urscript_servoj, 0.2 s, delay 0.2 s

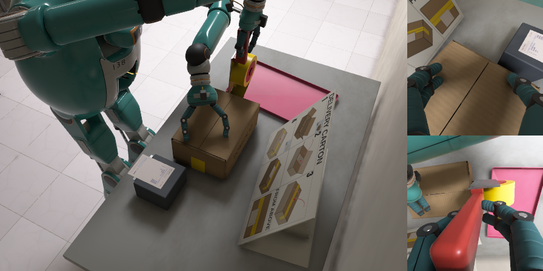R joints 121 -3 -96 29 125 -93 -31, 470 157 275, -8 -6 -99, 9 99 -6, 16, tips 0 -17 146, 12 16 146, -12 17 145. L joints 66 37 -68 110 -140 52 -59, 456 -79 123, 40 -59 -70, -86 -51 -6, 100, tips 0 59 146, 12 -58 147, -12 -59 146. Torso joints 480. Base. Camera 764 -726 993, -28 57 -77, 90 44 0
servoj([2.1133, -0.0514, -1.6836, 0.5101, 2.1825, -1.6275, -0.5354]) # right
rq_move(223) # right
set_thumb([0.000, -0.017, 0.146]) # right
set_index([0.012, 0.016, 0.146]) # right
set_middle([-0.012, 0.017, 0.145]) # right
servoj([1.1517, 0.6375, -1.1928, 1.9208, -2.4354, 0.9026, -1.0305]) # left
rq_move(52) # left
set_thumb([0.000, 0.059, 0.146]) # left
set_index([0.012, -0.058, 0.147]) # left
set_middle([-0.012, -0.059, 0.146]) # left
set_torso([0.480])
set_base([0.000, 0.000, 0.0000])

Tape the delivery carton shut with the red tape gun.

servoj([2.1285, -0.0676, -1.6914, 0.4714, 2.1701, -1.6880, -0.5505]) # right
rq_move(253) # right
set_thumb([0.000, 0.011, 0.130]) # right
set_index([0.012, -0.004, 0.138]) # right
set_middle([-0.012, -0.007, 0.135]) # right
servoj([1.1478, 0.6231, -1.2078, 1.8956, -2.4551, 0.9120, -1.0315]) # left
rq_move(82) # left
set_thumb([0.000, 0.058, 0.146]) # left
set_index([0.012, -0.058, 0.146]) # left
set_middle([-0.012, -0.055, 0.147]) # left
set_base([0.000, 0.000, -0.0002])
